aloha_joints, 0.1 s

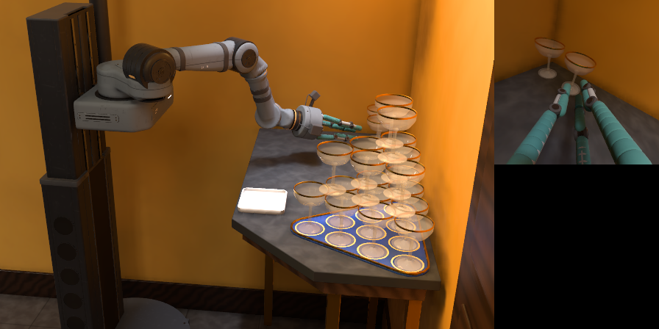R joints 43 -93 86 72 47 -64 126, 695 325 77, 87 41 -27, 43 -35 83, 25. Torso joints 819. Base. Camera 672 -1604 801, -15 90 -40, 99 17 1
[0.757, -1.628, 1.505, 1.255, 0.825, -1.116, 2.201, 0.20, 0.819, 0.000, 0.000, 0.000]

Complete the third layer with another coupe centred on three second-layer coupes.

[0.660, -1.505, 1.567, 1.147, 0.792, -1.062, 2.168, 0.20, 0.819, 0.000, 0.000, 0.000]
